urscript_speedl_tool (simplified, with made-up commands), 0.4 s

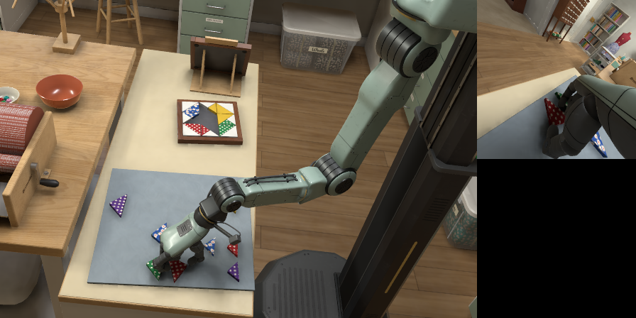R -16 1153 784, 0 100 0, -92 0 -38, 28, tips 22 23 129, 22 89 131, 8 52 90, -13 49 79. Base. Camera 1169, 9 68 73, 99 -13 0

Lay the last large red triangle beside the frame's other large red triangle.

speedl(in_tool([0.000, 0.000, 0.009, 0.00, 0.00, 0.02]), a=5)
rq_move(193)
set_thumb([0.000, 0.000, 0.000])
set_index([0.000, 0.000, 0.000])
set_middle([0.000, 0.000, 0.000])
set_ring([0.000, 0.000, 0.000])
set_base([0.000, 0.000, 0.000])
